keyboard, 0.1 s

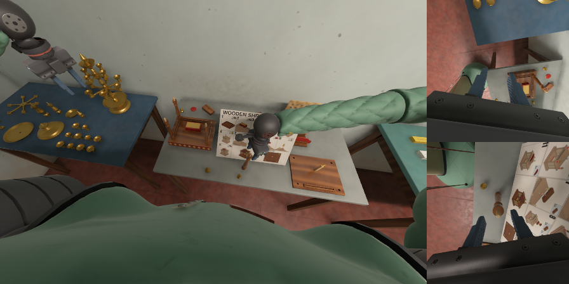R 184 604 305, -1 100 0, -23 0 97, 49. L -526 359 460, 0 100 0, 52 -1 86, 40. Base. Head 9 59. Camera 1592, 0 86 52, 100 0 0

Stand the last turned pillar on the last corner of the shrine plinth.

R> d1 f15
